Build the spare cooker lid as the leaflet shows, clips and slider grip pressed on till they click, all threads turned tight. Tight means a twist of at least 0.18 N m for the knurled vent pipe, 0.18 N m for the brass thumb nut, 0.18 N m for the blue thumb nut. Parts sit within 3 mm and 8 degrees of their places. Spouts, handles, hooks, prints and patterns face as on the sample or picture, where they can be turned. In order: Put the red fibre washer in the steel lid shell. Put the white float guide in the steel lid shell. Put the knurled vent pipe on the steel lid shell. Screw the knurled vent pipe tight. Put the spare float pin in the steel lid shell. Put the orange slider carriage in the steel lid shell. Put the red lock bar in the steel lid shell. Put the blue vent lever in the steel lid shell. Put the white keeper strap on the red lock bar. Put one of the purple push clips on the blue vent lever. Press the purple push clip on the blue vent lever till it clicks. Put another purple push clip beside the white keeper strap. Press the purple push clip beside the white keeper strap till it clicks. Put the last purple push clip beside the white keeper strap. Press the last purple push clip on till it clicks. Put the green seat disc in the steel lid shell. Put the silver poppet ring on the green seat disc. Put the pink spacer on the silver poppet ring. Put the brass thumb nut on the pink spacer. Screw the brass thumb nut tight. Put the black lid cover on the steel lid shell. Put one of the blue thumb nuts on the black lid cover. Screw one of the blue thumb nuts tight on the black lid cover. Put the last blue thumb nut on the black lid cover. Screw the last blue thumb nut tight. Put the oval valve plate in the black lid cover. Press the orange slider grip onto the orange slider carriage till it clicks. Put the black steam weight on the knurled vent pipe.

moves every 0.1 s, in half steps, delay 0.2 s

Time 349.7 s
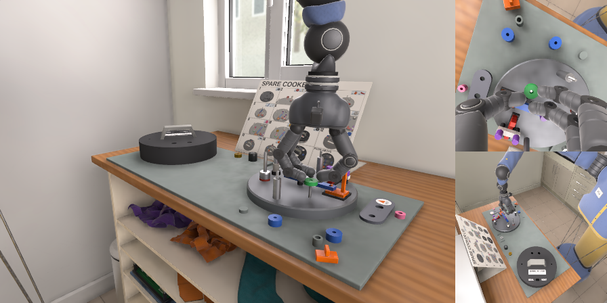C516 R545555385498600501408497540011t500480659i515520660m485506659e517425289

R497508500
R499508501
R497508503
R496508501
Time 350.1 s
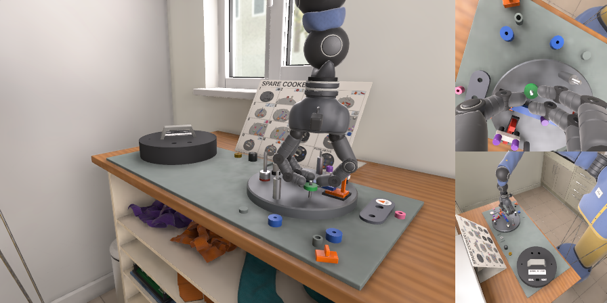C516 R545557385498600501408497540011t500480659i515520660m485506659e517426289

R497506500
R497508500
R497508500
R497508500
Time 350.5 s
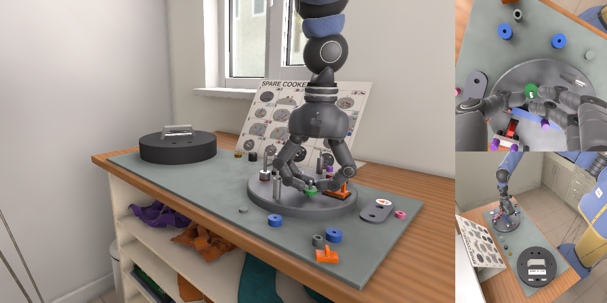C516 R545560385498600501408497540011t500480659i515520660m485506659e518428290

R499508501
R499506501
R499500501501500499500
R497496500
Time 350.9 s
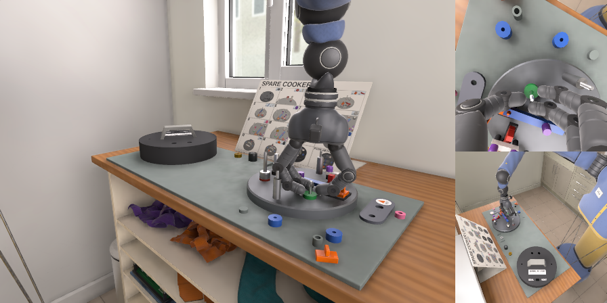C516 R545562385497600501408497540011t500480659i515520660m485506659e518429290

R497496500500500500500
hold
hold
hold
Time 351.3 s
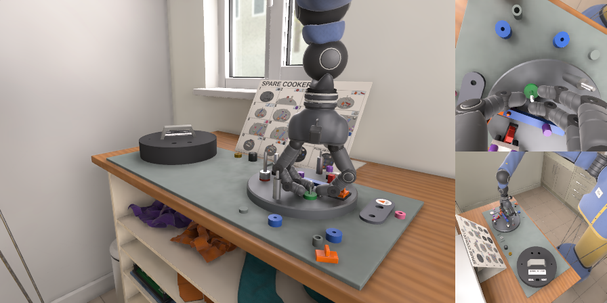C516 R545562385498600501408497540011t500480659i515520660m485506659e518429290

hold
Rt500502499i500497499
Rt500500499i500499500
Rt500498500i500502500m500502500
Rt500497500i500503500m500503500
Rt500495500i500505500m500505500
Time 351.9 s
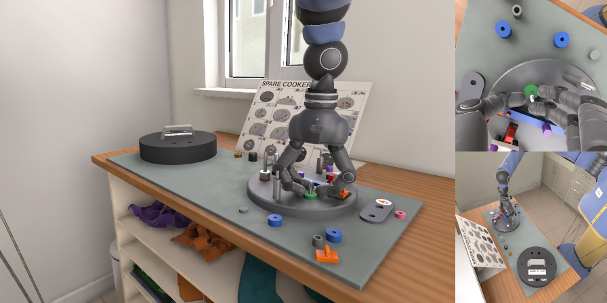C516 R545562385498600501408497540011t500480658i515520660m485506659e518429290

Rt500493500i500508500m500516501
Rt500496500i500505500m500516501
Ri500501500m500513501
hold
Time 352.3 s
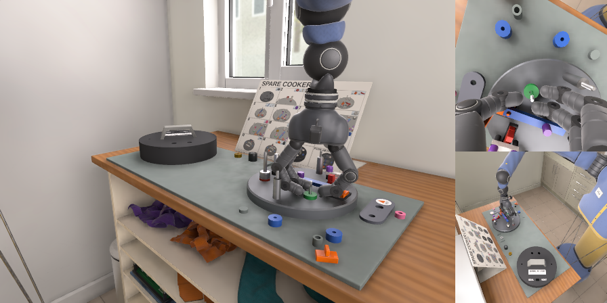C516 R545562385498600501408497540024t500474658i515526660m485515659e518429290

hold
Rm500501500
R497494500
R496484501
R497466503
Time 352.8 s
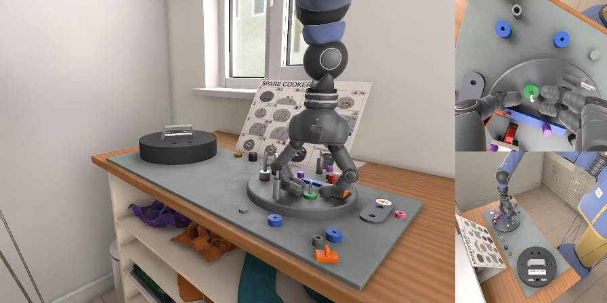C516 R545562385498600501408497540030t500473658i515525660m485525660e518429290

R495450510500510500500
R494438522500528500500
R492442546500550500500e502484528
R490460570500572500500e510494551
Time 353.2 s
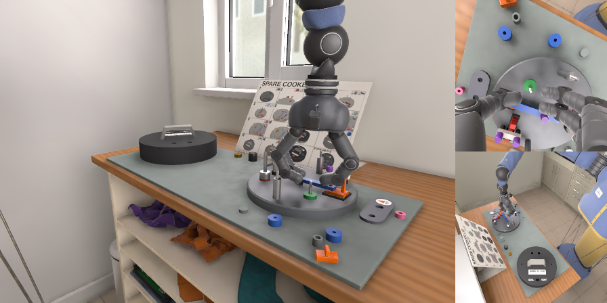C516 R545554386498600501411497545030t500473659i515525660m485525660e517427289

R488476586500584500500e515508565
R488486592500588500500e516518573
R486494593500588500500e516524575
R486498593500588500500e515526577
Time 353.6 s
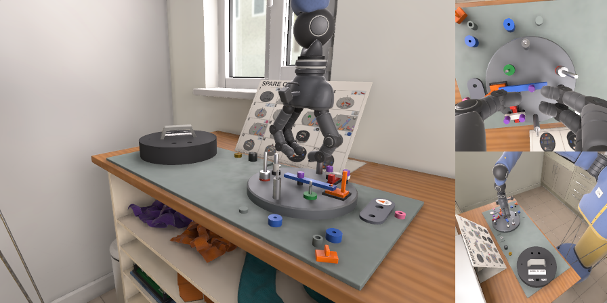C516 R543547402499600502447498585030t500473659i515525660m485525660e519425298

R486496593501590499500e512526580
R486498593501590499500e509528579
R485506592501590499500e508534584
R486516590500590500500e506542585
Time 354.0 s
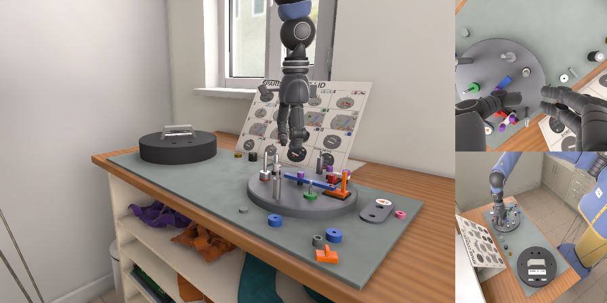C516 R541547422501600502511498599030t500473659i515525660m485525660e522429316

R489532576500578500500e501528576
R492550552501558499500e498520559
R494554528501534499500e500526535
R495548510501514499500e502528517
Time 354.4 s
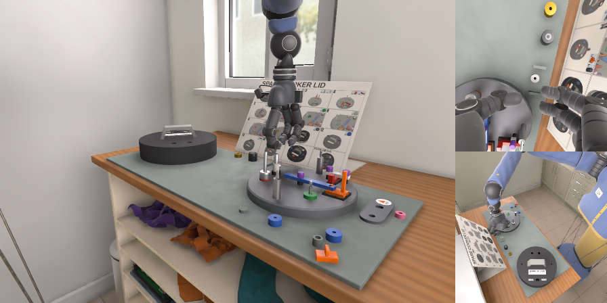C516 R539552439501600501566499575030t500473659i515525660m485525660e523435334

R497532500
hold
hold
R497498503
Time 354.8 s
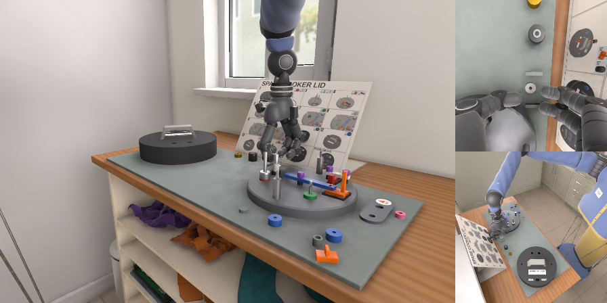C516 R539562441502600501574498567030t500473659i515525660m485525660e523439340

R497512503
R497524503
R499526501501500499500
R497518500
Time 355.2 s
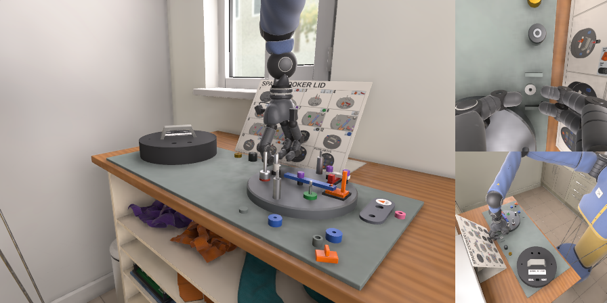C516 R539564442502600501574498567030t500473659i515525660m485525660e523440340

R496510498
hold
hold
hold
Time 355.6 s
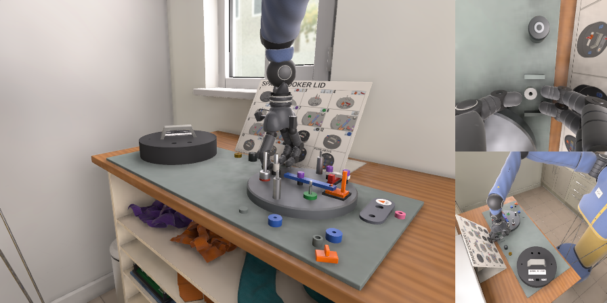C516 R539568442502600502574497567030t500473659i515525660m485525660e523443340

Rt500505500i500495500m500495500
hold
Rt500505500i500495500
Rt500503500i500495500m500495500
Rt500503500i500495500m500495500
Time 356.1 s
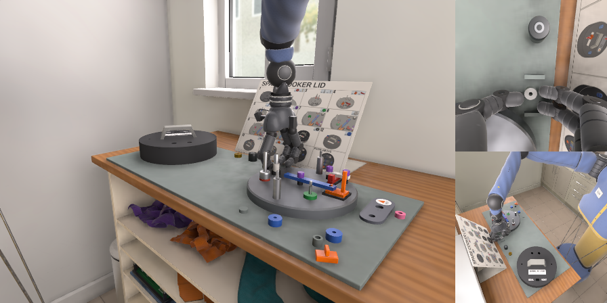C516 R539568442502600502574497567022t500477658i515521660m485521660e523443340

Ri500495500m500495500
Rt500503500i500495500m500495500
Rt500498500i500501500m500495500
Rm500495501
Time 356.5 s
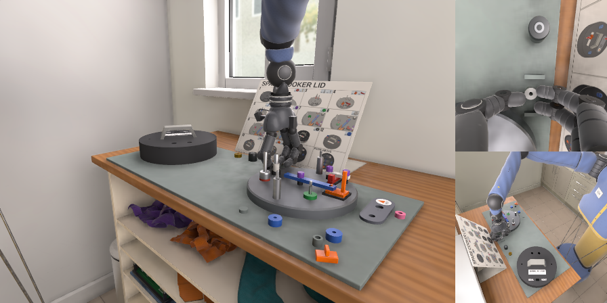C516 R539568442502600502574497567015t500480659i515517660m485516660e523443339

Rm500495500
Rm500495500
Rt500503499i500498499m500499499
Rt500505499i500496499m500499499
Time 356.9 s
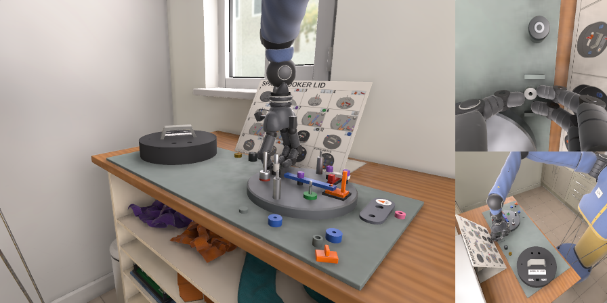C516 R539568442502600502574497567014t500478659i515518660m485510660e523443339

Rt500507500i500495500m500498500
Rt500501500i500499500m500499500
Rt500502499i500498499m500498500
Rt500502498i500497498m500499499
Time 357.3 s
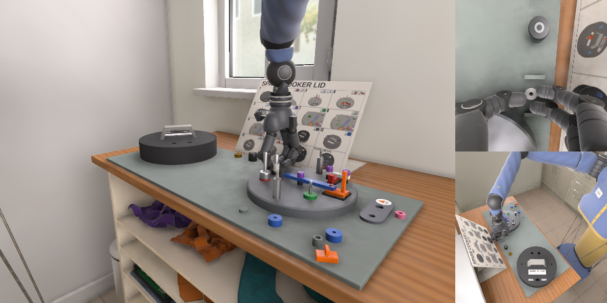C516 R539568442502600502574497567009t500481659i515517661m485508660e523443339

Rt500504498i500496498m500497499
hold
hold
R499484501
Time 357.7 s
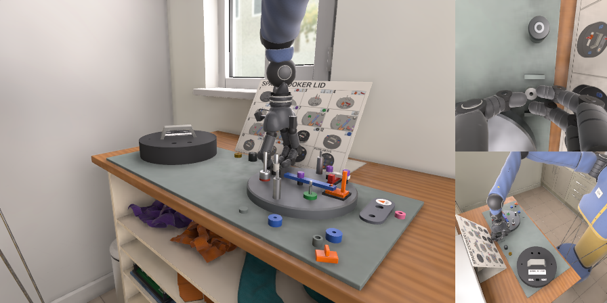C516 R539568442502600502574497567008t500481658i515517660m485506659e523443339

R499468501
R497448497500498500500e497474494
R496434490500492500500e496462484
R501426469500468500500e495450466
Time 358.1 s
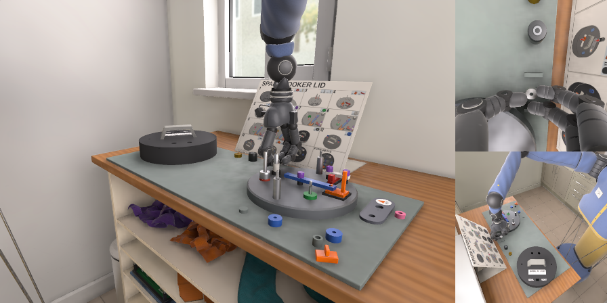C516 R539564442502600502574497567007t500482658i515517660m485505659e523442339

R506432442499440501500e495446442
R509452411499422501500e495454416
R511478390500412500500e494466401
R512494384500410500500
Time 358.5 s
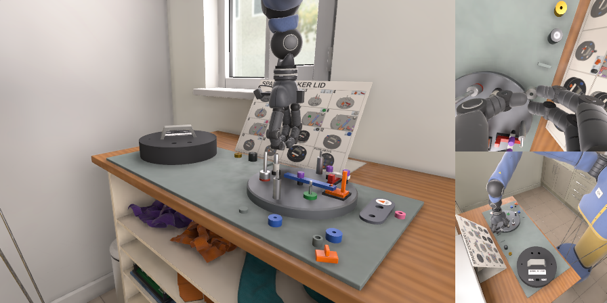C516 R540549433502600503549497587007t500482658i515517660m485505659e522431331

R512500384497412500500
R510500389497414500500
R510500391499418501500e483482412
R508502404499428501500
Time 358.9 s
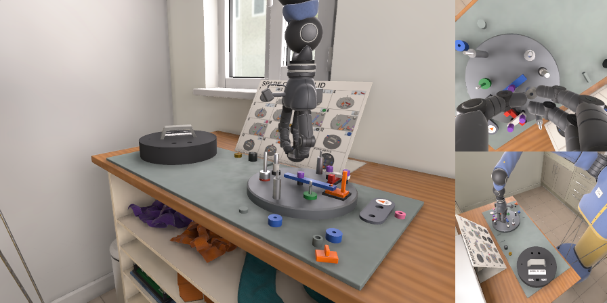C516 R543549407500600503485497599007t500482658i515517660m485505659e520424308

R506502422500440500500
R504506444499456499500
R501510463497474500500
R499508484497488500500
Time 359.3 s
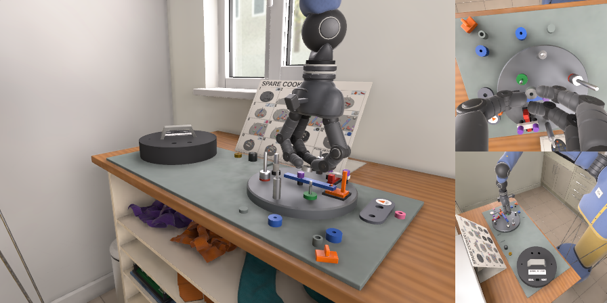C516 R545550388498600504439496579007t500482658i515517660m485505659e516421290

R497506497
R497504503
hold
R497498500
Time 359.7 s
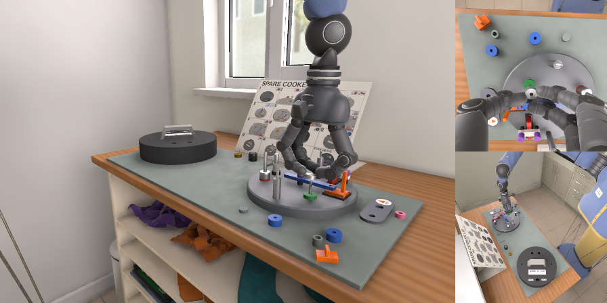C516 R545552384498600502432497574007t500482658i515517660m485505659e516422287

hold
R497498500
hold
R499498501501500499500
R497496500510498490500
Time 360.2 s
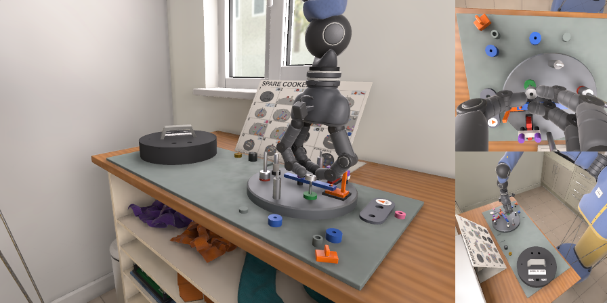C516 R545552384498600502433497574007t500482658i515517660m485505659e516422287

R496496496516500482500e486514439
R496494496513500485500
R497494500
hold
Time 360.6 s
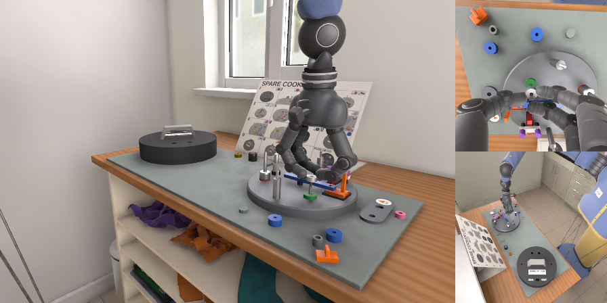C516 R545552384506599509432497573007t500482658i515517660m485505659e514423281

hold
hold
R496498498498500504500t500503499i500495498
R494500497495500510500
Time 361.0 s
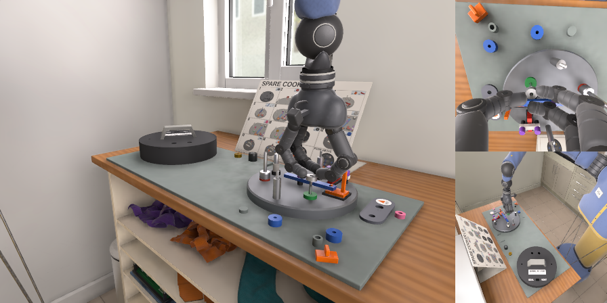C516 R545552384507599510432497573007t500482658i515517660m485505659e514424279

R494500500495500510500
R496500501
R497500503
R499500501
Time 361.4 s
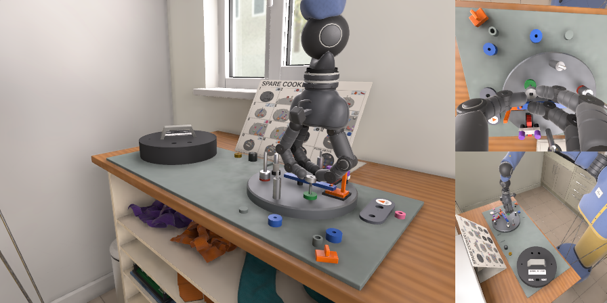C516 R545553384502600508432495573007t500482659i515517660m485505659e514424281

R499500501
R499502501
R497504503
R497506500
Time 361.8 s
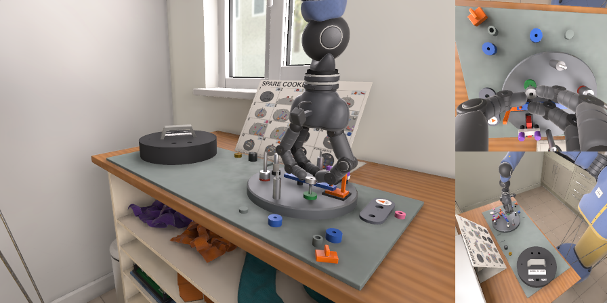C516 R545554384502600508432495573007t500482659i515517660m485505659e515424281

R497506500
R499506501
R499506501
R499508501
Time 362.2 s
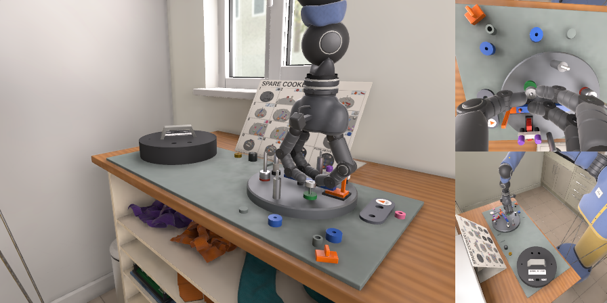C516 R545556384502600508432495573007t500482659i515517660m485505659e515425281

R497508500
R496506501e504520499
R496506501e504526493
R497508500e504528493
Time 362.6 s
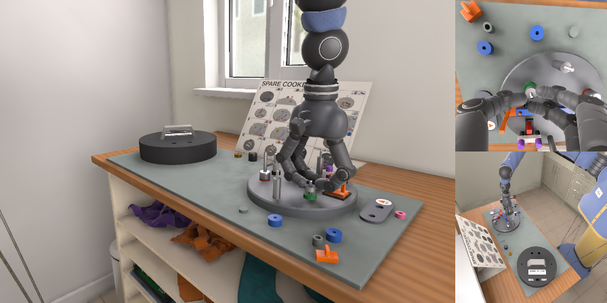C516 R545558384502600508432495573007t500482659i515517660m485505659e515427282

R499508501e504524496
R497506503e504518502
R496502501e501508499
R497496500
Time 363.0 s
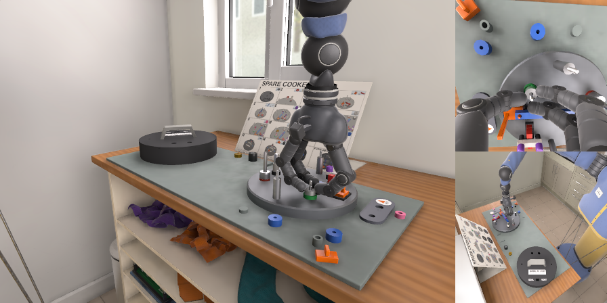C516 R545560384502600508432495573007t500482659i515517660m485505659e516431281

hold
hold
hold
hold
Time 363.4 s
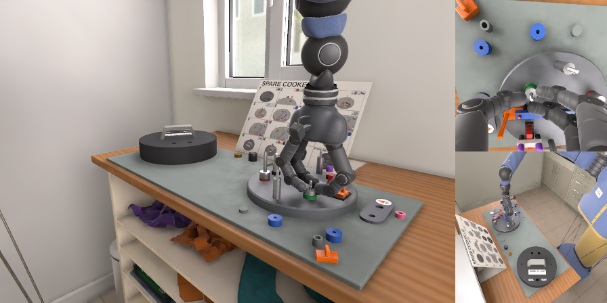C516 R545560384502600508432495573007t500482659i515517660m485505659e516431281

hold
Rt500502499i500497499
Rt500501500i500499500
Rt500499500i500501500m500501500
Rt500497500i500503500m500503500
Rt500495500i500505500m500505500
Rt500493500i500507500m500510501
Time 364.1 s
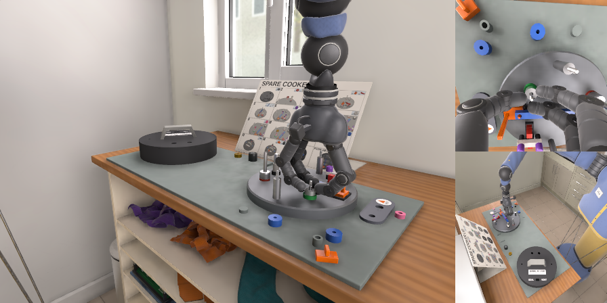C516 R545560384502600508432495573007t500481659i515517660m485505659e516431281

Rt500496500i500505500m500515501
Rt500499500i500501500
hold
hold
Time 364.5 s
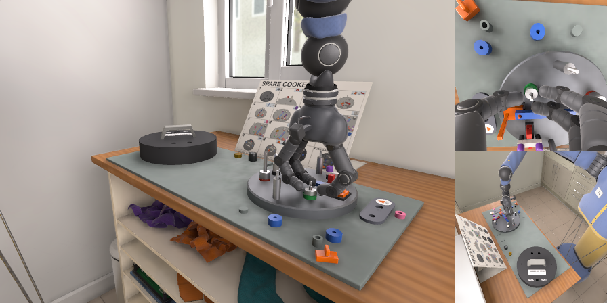C516 R545560384502600508432495573021t500475659i515523660m485514659e516431281

hold
R496494501
R496488501
R499474501
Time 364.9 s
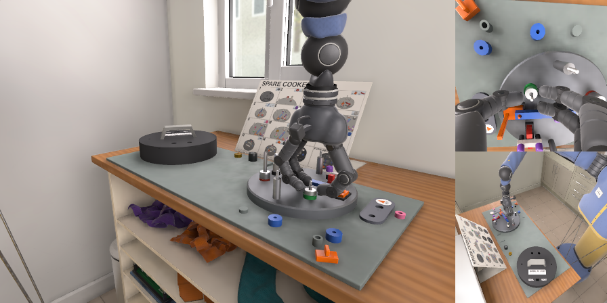C516 R545560384502600508432495573024t500476659i515522660m485522660e516431281

R503458500500506500500
R510446496500520500500
R524444491499540501500
R550452483497568503500e498490504
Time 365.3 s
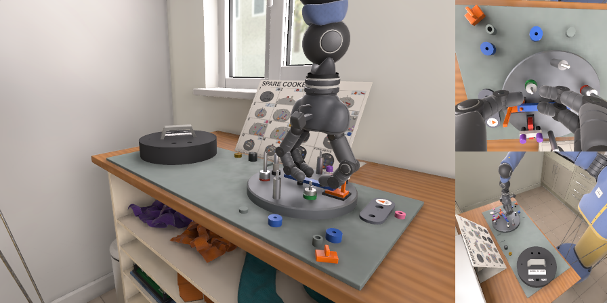C516 R546554384502600508435495576024t500476659i515522660m485522660e515429280

R570470478497590503500e503498509
R581488475497600503500e508512514
R584498473497604503500e512524519
R584502473498604504500e514528523
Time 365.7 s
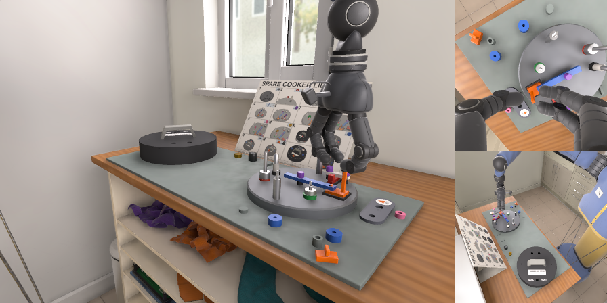C516 R558545379504600505484495599024t500476659i515522660m485522660e515427279

R581510472500602503500e514532523
R576524475500602503500e515538524
R563536479500590500500
R541548486500562500500
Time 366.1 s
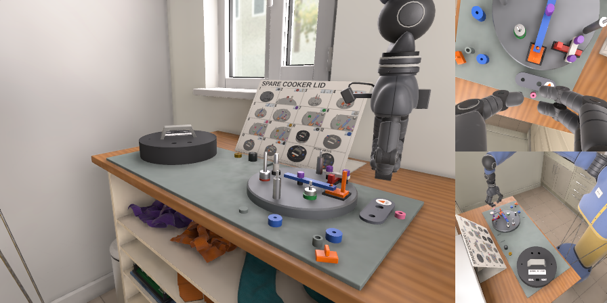C516 R577548373502600502558497581024t500476659i515522660m485522660e517432283

R521552494501536499500
R507546499
R499532499
R496514501499500499500
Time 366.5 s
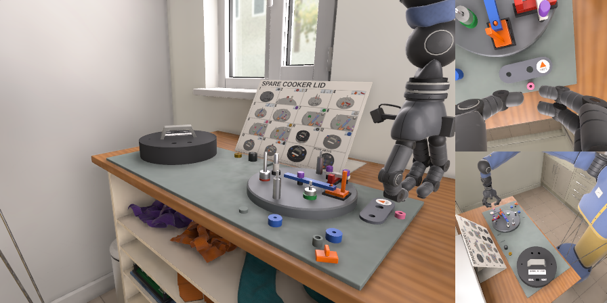C516 R585558370501600501586498551024t500476659i515522660m485522660e520440287

R496502501
hold
hold
R497510500
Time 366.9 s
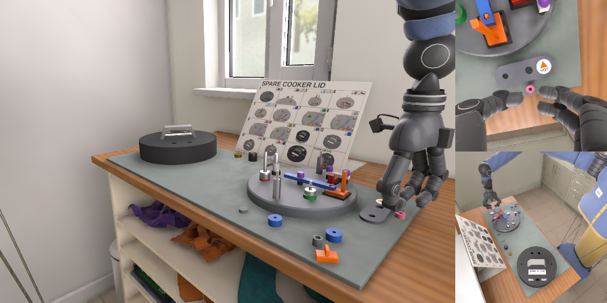C516 R585562370502600501586498551024t500476659i515522660m485522660e520443287

R497524500501498499500e503512506
R497528500
R499518501
hold
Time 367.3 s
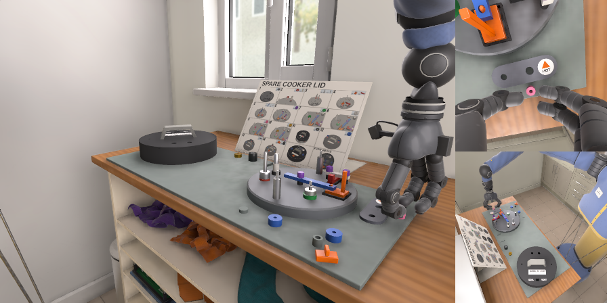C516 R585566370502600501586498551024t500476659i515522660m485522660e520444287

R496498501
R496496501
hold
Rt500506500i500495500m500496501
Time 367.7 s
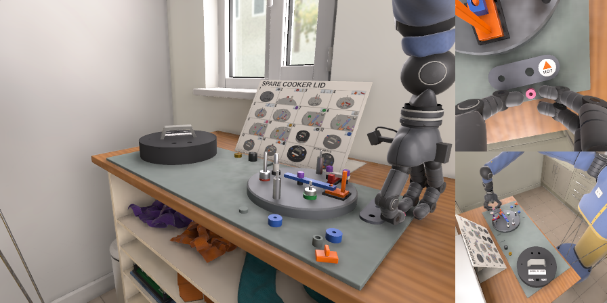C516 R585568370502600501586497551024t500476659i515522660m485522660e520445287

hold
Rt500506499i500495499m500495500
Rt500504500i500495500m500494500
Rt500503500i500495500m500494500
Ri500495500m500495500
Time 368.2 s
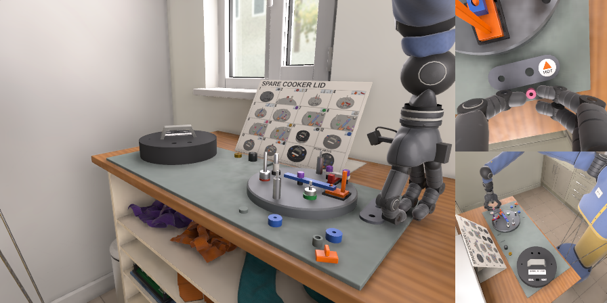C516 R585568370502600501586497551014t500481659i515518660m485518661e520445287

Rt500498500i500501500m500494500
Ri500501499m500494499
hold
Rt500503499i500497499m500500499
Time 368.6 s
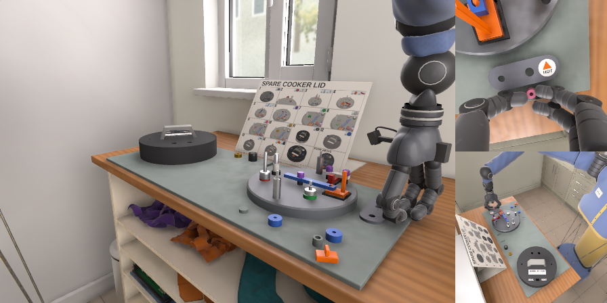C516 R585568370502600501586497551009t500483659i515515661m485512660e520445287

Rt500505498i500495499m500500499
hold
hold
hold
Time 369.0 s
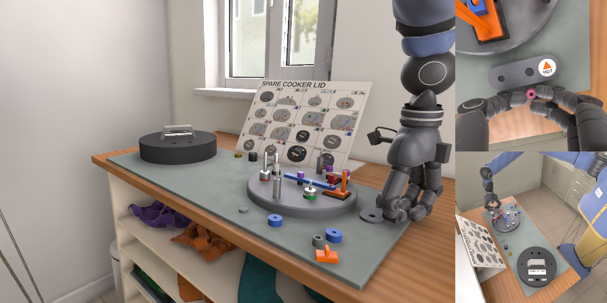C516 R585568370502600501586497551007t500483659i515515660m485509659e520445287

R497484500
R497468500i500495498
R494448503
R487432504
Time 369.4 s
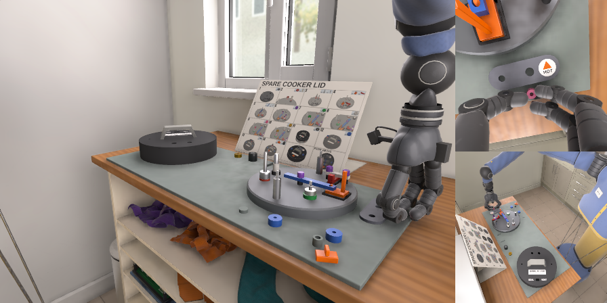C516 R585567370502600501586497551006t500484658i515515661m485509659e520445287

R463420510500494500500e493464493
R436420517499488501500e488454484
R410442524499484501500e486444488
R390468530499484501500e489458491
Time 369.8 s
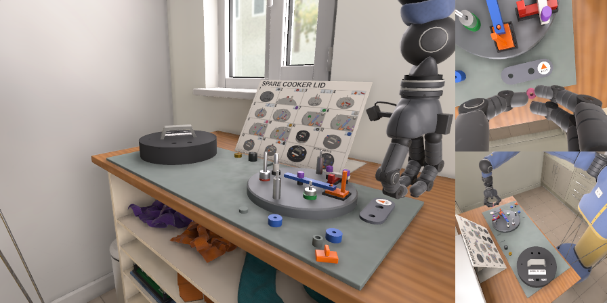C516 R582554371503600502585497553006t500484659i515515661m485509659e519439284

R386482534499484501500e493480490
R392492531500486500500e496496490
R409506526501488501500e500504500
R427518519500490503500
